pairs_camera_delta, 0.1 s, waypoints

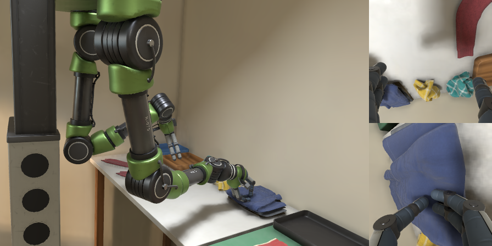R 253 289 1322, 47 73 49, -75 62 -22, 4, tips 0 -12 146, 12 9 146, -12 10 146. L -49 112 1412, 23 90 37, -23 -32 92, 126, tips 0 75 146, 12 -74 146, -12 -74 147. Base. Camera 1376, 6 -98 -20

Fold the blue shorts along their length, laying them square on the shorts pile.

R: position x=-1 y=+7 z=+1 rotation rx=+0.3 ry=+0.5 rz=+0.4 grip=+1 thumb thumb_x=+0 thumb_y=+0 thumb_z=+0 index index_x=+0 index_y=+2 index_z=+1 middle middle_x=+0 middle_y=+2 middle_z=+0 | L: position x=+0 y=+0 z=+0 grip=-1 thumb thumb_x=+0 thumb_y=+0 thumb_z=-1 index index_x=+0 index_y=+0 index_z=+0 middle middle_x=+0 middle_y=+0 middle_z=-1 | base forward=+0 left=+0 turn_left=+0.0
